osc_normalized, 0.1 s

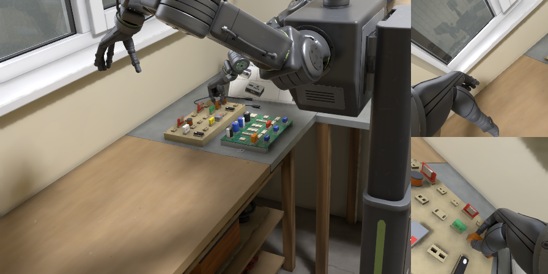R 613 -356 57, 0 0 -100, 100 0 0, 2, tips 13 27 104, 13 48 105, 6 37 60, -8 34 54, -18 33 49. L 503 266 416, 0 0 -100, -100 0 0, 81, tips 13 10 103, 18 -89 104, 3 -90 105, -11 -90 102, -24 -88 86. Base. Camera -308 1170 796, 49 -75 -44, -86 -51 -9

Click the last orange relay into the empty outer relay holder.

[0.001, -0.001, 0.037, 0.000, 0.000, 0.000, 1.00, 0.000, 0.000, 0.000, 0.000, 0.000, 0.000, 0.000, 0.001, -0.010, 0.000, 0.000, 0.000, 0.000, 0.000, -0.009, 0.000, 0.000, 0.000, 0.000, 0.000, 0.000, -1.00, 0.000, 0.000, 0.000, 0.000, 0.000, 0.000, 0.000, 0.000, 0.000, 0.000, 0.000, 0.000, 0.000, 0.000, 0.000, 0.000, 0.000, 0.000]
